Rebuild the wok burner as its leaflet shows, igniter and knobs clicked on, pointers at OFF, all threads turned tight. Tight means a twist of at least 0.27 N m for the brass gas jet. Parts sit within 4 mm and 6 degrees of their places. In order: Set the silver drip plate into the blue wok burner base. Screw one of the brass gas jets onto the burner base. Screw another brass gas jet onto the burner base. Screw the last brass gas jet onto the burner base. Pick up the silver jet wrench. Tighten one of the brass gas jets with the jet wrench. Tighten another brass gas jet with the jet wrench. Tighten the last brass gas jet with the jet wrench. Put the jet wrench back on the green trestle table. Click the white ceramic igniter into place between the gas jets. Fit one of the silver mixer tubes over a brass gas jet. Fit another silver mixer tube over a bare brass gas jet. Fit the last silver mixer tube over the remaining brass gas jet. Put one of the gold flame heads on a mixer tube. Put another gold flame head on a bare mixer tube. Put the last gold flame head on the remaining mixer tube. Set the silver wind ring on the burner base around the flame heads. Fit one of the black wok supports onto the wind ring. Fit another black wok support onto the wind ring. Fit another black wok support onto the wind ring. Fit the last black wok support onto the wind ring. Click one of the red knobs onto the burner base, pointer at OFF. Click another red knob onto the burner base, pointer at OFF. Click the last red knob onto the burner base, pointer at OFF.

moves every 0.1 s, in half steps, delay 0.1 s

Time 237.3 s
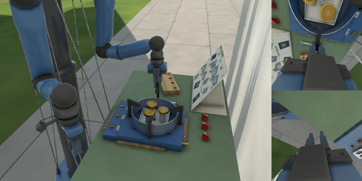C531 R443648396500600499559499419024e400612460 L525651512506600495403507523011e452612548

L500508500
L498506501
L496502504
L493500508
L496502506
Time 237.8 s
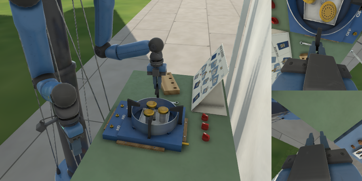C531 R443648396500600499559499419024e400612460 L524653512506600494403507523011e451611549

L497506504501500502500
L500508500504500503500
L501508497506500504500
L502506495504500504500
L502506495504500504500
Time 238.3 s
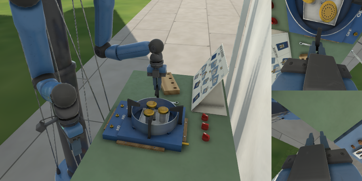C531 R443648396500600500559499419024e400612460 L525655512505600495403506523011e451611549

L502504495504500504500
L503504492
L503504492502500504500
L504504494504500503500
L504506496502500504500
